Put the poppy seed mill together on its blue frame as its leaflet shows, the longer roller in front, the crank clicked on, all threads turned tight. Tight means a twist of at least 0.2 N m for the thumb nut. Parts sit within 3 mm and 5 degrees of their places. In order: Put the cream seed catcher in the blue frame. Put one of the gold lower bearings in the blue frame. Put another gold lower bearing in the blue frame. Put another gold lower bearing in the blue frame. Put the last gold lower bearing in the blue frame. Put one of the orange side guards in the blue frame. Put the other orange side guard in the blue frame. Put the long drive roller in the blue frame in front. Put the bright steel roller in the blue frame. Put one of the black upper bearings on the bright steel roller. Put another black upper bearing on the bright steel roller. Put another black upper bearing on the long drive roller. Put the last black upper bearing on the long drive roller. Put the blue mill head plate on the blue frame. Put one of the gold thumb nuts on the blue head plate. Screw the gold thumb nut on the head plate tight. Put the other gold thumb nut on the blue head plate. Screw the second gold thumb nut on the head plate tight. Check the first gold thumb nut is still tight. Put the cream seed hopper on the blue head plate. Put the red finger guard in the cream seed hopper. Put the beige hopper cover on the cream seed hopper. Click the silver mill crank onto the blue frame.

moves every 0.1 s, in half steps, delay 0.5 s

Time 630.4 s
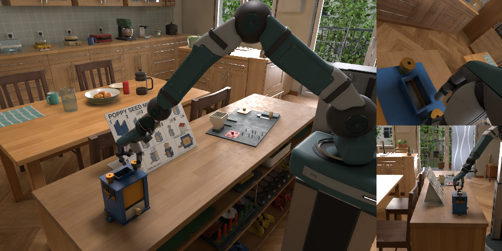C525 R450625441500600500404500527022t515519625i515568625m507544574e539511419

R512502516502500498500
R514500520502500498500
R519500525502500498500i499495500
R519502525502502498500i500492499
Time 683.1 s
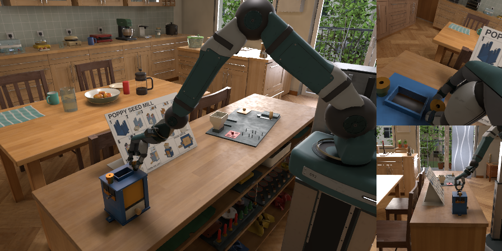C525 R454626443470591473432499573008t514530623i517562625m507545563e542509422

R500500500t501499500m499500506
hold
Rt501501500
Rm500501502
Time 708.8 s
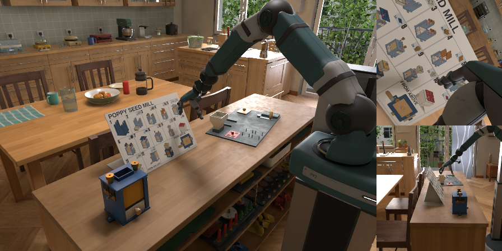C525 R504616532514597520418500557096t516488623i523602626m507606625e564509453

B448500503
B442500503
B438500504
B436500504
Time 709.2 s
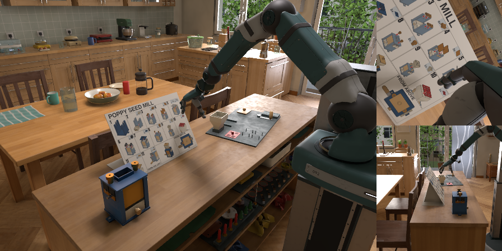C525 R509616537514597521418500557096t516488623i523602626m507606625e567509457

B436500504
B437500504
B441500504
B447500504
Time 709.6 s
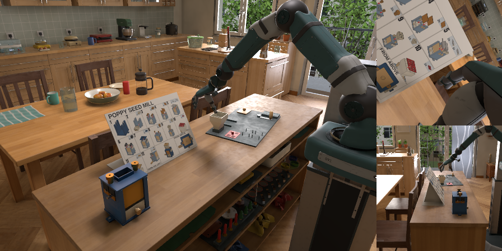C525 R524616553514597521418500557096t516488623i523602626m507606625e582509472

B455500503
B464500502
B475500501
B486500501
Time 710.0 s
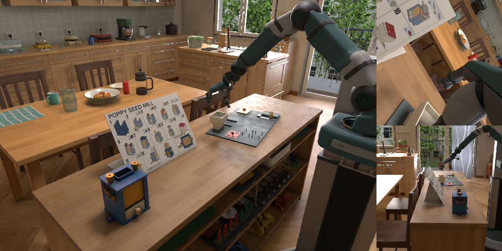C525 R542616572513597521417500556096t516488623i523602626m507606625e601509492

hold
hold
hold
hold
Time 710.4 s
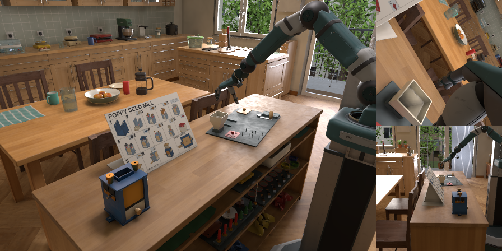C525 R554616584513597521416500555096t516488623i523602626m507606625e615509506

B500500500
hold
hold
hold
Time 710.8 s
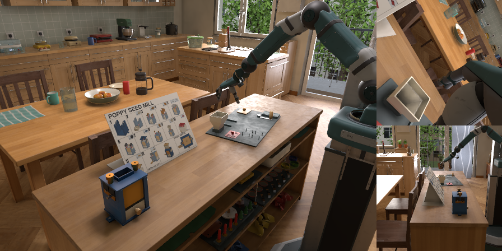C525 R555616585513597521416500555096t516488623i523602626m507606625e617509508

R491516511t499508501i501498500m500495500
R479532523m500494500
R472546533m500494500
R469550536500500500500m500496500
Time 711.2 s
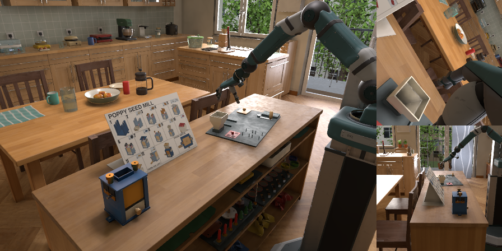C525 R555616585513597521416500555096t516488623i523602626m507606625e617509508

R474542531i500504498
R481530522i500504498
R489516511i500503498
Ri500503498
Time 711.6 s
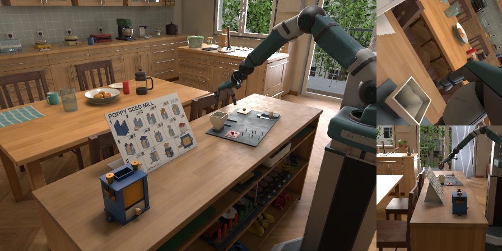C525 R552621589513597521416500555089t515495624i524596627m506601625e615513511

R500498500i500503498
Ri501504498
R500504500i501504498
R496524497i501504498
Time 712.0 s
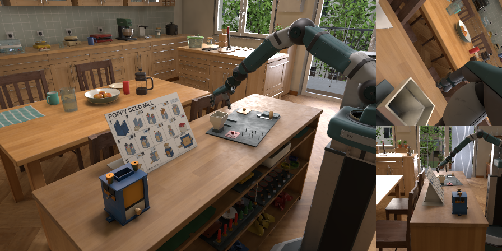C525 R547630595514597520416500555087t515496624i523595627m506599625e611524516

R492544497500498500500i500504498
R492554497i500504498
R496552497500498500500i500504498
R498540498i500504498
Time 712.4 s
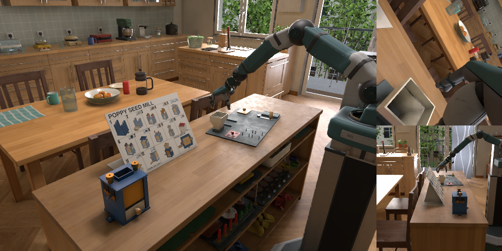C525 R547630595513597521416500555086t515495624i523594628m506598625e610525517

R500530498i500504497
R500516498
R500504500i501503498
hold
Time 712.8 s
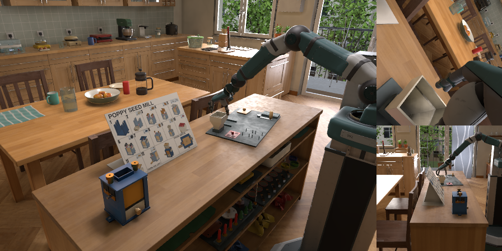C525 R546639595513597521416500554086t515496624i523594628m506598625e608530518

hold
Rt500507500i500494500m500494500
Ri500494500
Rt500506500i500495500m500494500
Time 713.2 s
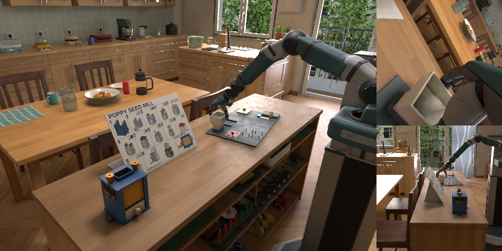C525 R546645594513597521416500554087t515496624i523597625m506598625e607535520

Rt500506500i500495500m500495500
Rt500506500i500494500m500495500
Rt500506500i500495500m500495500
Rt500502500i500499500m500499500
Rt500507500i500497500m500498500
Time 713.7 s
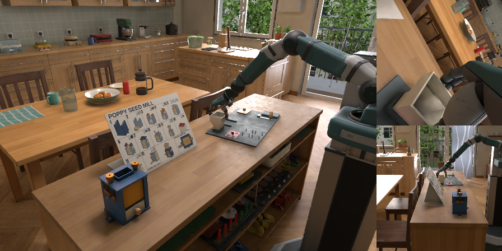C525 R546645594513597521416500554078t515501624i524594625m506594625e607535520

Rt501512500i499495500m500495500
Rt501515500i499493501m500494500
R500488500
R500466500t501515499i500492500m500492499
R500440500t500515500i500491500
R500418500
R500400500
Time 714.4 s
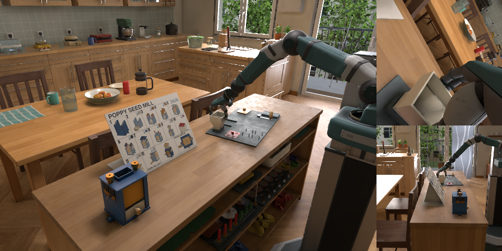C525 R546645594513597521416500554068t515506624i524589625m506589625e607535520

R500386500
R506378499
R517378496500502500500
R539392491500504500500
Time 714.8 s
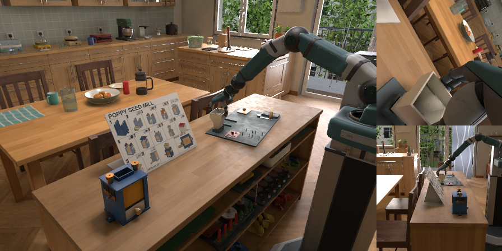C525 R546638594513597521416500554067t515506624i524588626m507589625e608530518

R568410487500506500500
R593438480498510498500
R610468476498514500500
R614490477498514500500
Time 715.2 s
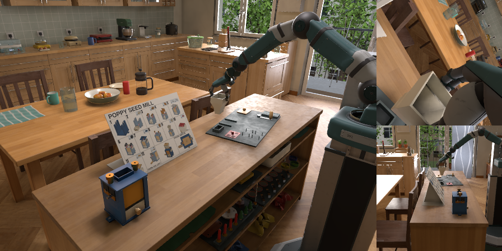C525 R546614594513597521416500554067t515506625i524588626m507589625e613516512

R608498480498514498500
R589500483500512498500
R566500486500508500500
R543502494498506498500
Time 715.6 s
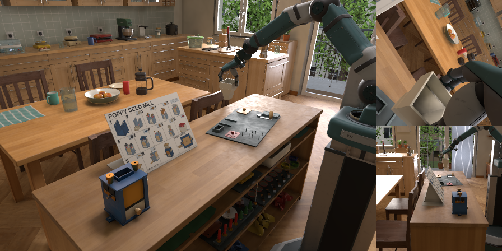C525 R559594591514597521418500558067t515506625i524588626m507589625e624501504

R520500501
hold
Rt502515499i499492500
hold
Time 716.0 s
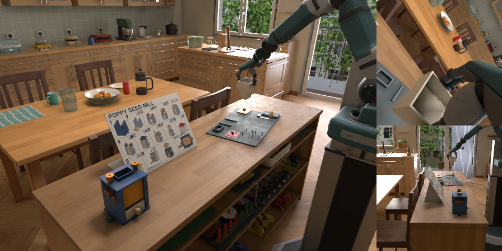C525 R581593586516597519424499566067t515506625i524588626m507588625e635492497

B501500500
B505500500
R500500498 B511500500
B516500500
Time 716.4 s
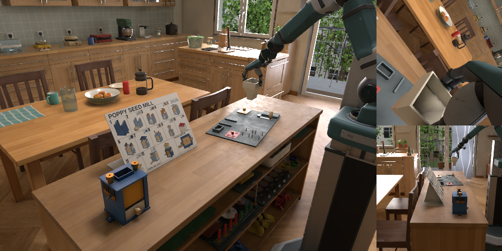C525 R587593585517597518426500567067t515506625i524588626m507588625e637491495

B522500500
B527500501
B532500501
Rt500515499 B537500501
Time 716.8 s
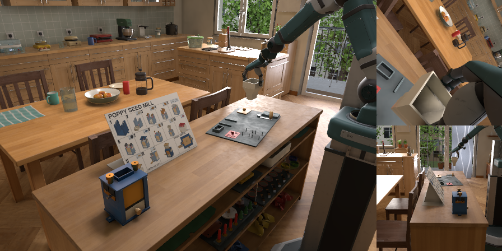C525 R586593585517597518426501567067t516506624i524588626m507588625e636491495

B542500500
B547500500
B551500501
B555500501
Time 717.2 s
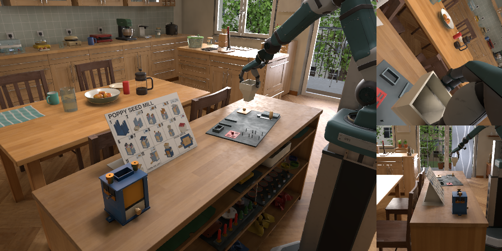C525 R580593578517597518426501567067t516506624i524588626m507588625e630491488

B558500501
B561500501
B565500502
B567500502
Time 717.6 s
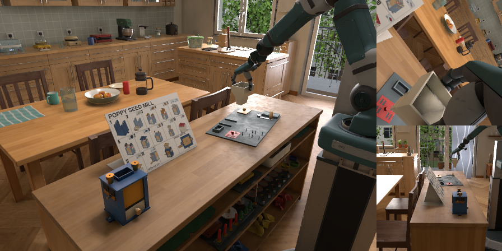C525 R568593564517597518426501567067t516506624i524588626m507588625e618491474

B569500501
B571500501
B572500501
Rt499515500m500493500 B572500502
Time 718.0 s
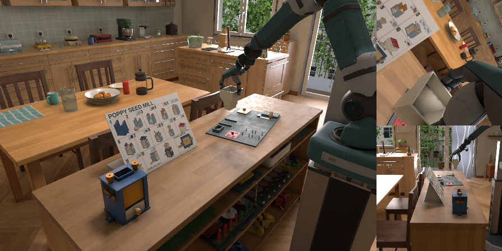C525 R550593545517597518426501567067t516506624i524588626m507588625e601491456

B573500502
B573500501
B573500501
B572500501
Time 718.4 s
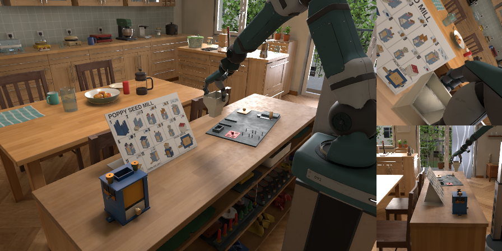C525 R529593522517597518426501567067t516506624i524588626m507588625e580491433

B571500502
B569500501
B567500501
B564500501
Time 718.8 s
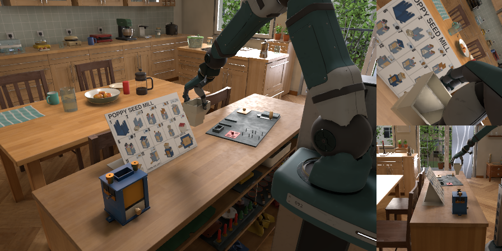C525 R507593498517597518425501566067t514506625i524588626m507588626e558491409

B561500502
B557500501
B554500501
Rt501515499m499493499 B550500501
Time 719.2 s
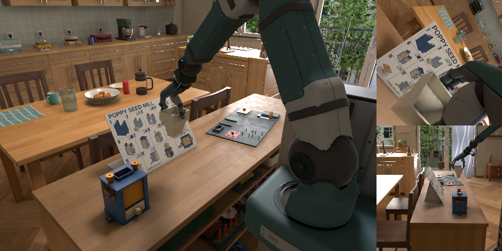C525 R485593474517597518425501566067t514506625i524588626m507589626e537491385

B546500501
B542500501
B537500501
B531500500
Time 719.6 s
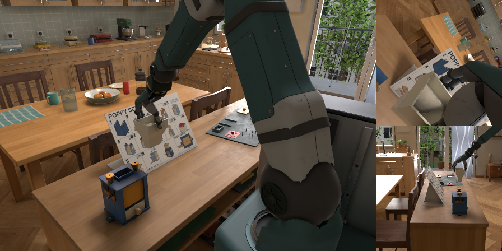C525 R467593454517597518425501566067t514506625i524588626m507589626e519491365

B526500500
B521500500
B516500501
B510500500
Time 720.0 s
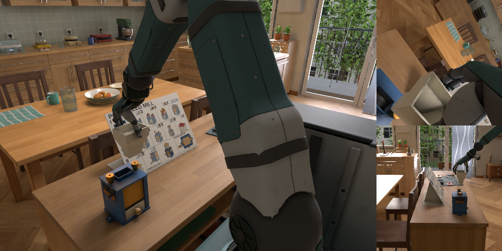C525 R453593438517597518425501566067t514506624i524588626m506588625e505491349

hold
hold
hold
hold
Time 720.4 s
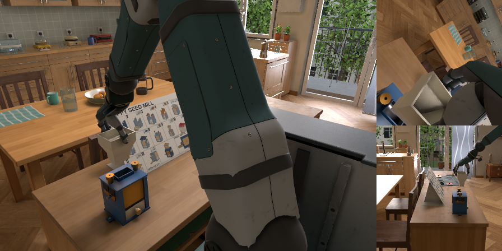C525 R445593429517597519425501566067t514506624i524588626m506588625e497491340

hold
hold
hold
R498518498498502502500
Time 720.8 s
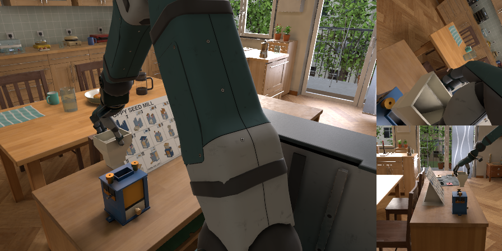C525 R443593427517597518424501566067t514506624i524588626m506588625e495491339

R496536497498504502500
R498540500498502502500
R500532500
R500518498
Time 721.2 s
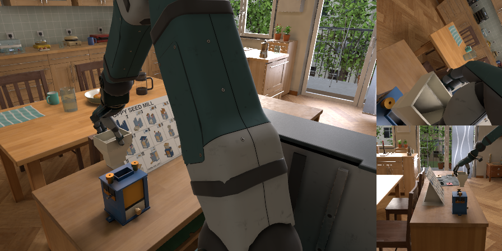C525 R443593427517597518425501566067t514506624i524588626m506588625e496491339

hold
hold
hold
R506500515500502500500
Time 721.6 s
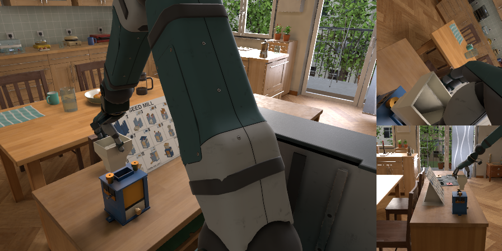C525 R443599427516597517426501567067t514506624i524588626m506588625e494493341

R512500530502502498500
R514500534502502498500
R512498528502502498500
R508498515
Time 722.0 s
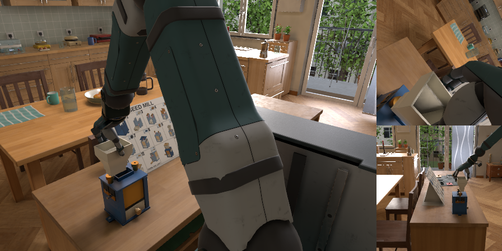C525 R443602427516597517426501567067t514506624i524588626m506588625e493494342

hold
R500498500
hold
hold
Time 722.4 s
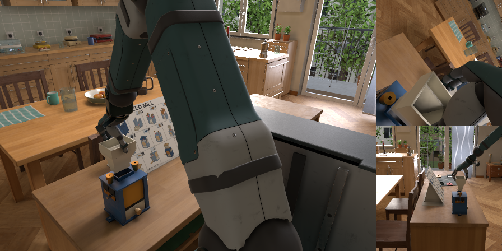C525 R445602432517597517427501568067t514506624i524588626m506588625e493495345

hold
R500508500
R500518500
R500522500
R500520500
R500516500
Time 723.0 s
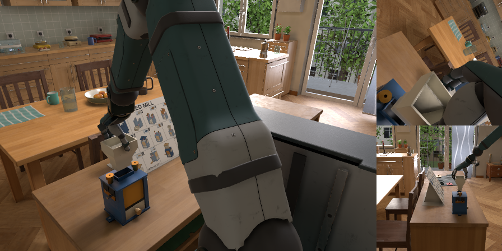C525 R446602434518597518427501568067t514506624i524588626m506588625e493496346

R500512500
R500510500t502515499m500493499
R500510498
R500506498
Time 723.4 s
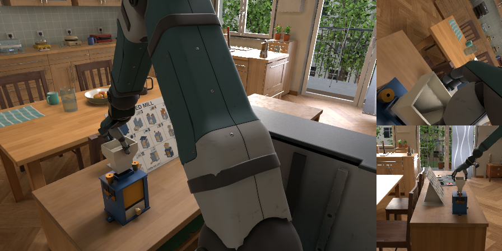C525 R446605434518597518427501568067t514506624i524588626m506588625e493497347

R500502500
hold
hold
R500506500
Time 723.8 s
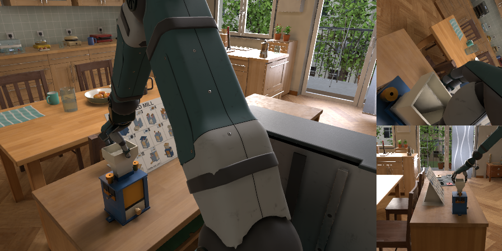C525 R446608434518597518427501568067t515506624i524588626m506588625e492498349

R500514500
R500514500
R500510500
hold
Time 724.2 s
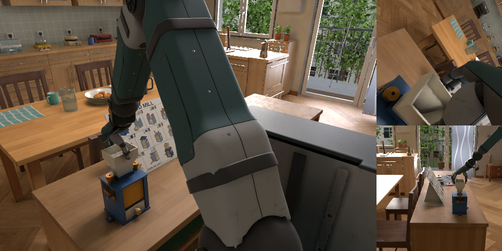C525 R446609434518597518427501568067t516506624i524588626m506588625e492499349

hold
Rt500516500
hold
Rt500512500i500494500m500495500
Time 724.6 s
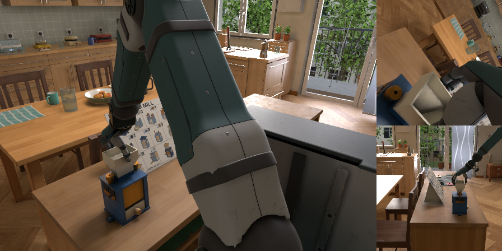C525 R446611434518597518427501568067t516506624i524588626m506588625e491500350

Rt500504500i500498500m500498500
Rt500499500i500501500m500501500
Rt500497500i500503500m500503500
Rt501495500i500505500m500505500
Rt501489500i500510500m500510500
Rt500492500i500507500m500507500
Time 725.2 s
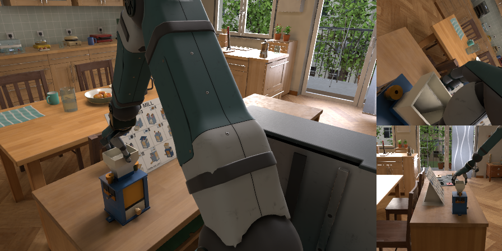C525 R446612434518597518427501568069t515505624i524589625m506589625e491500351

Rt500496500
R500496500
R500476500t500501500
R500454500
R500444498
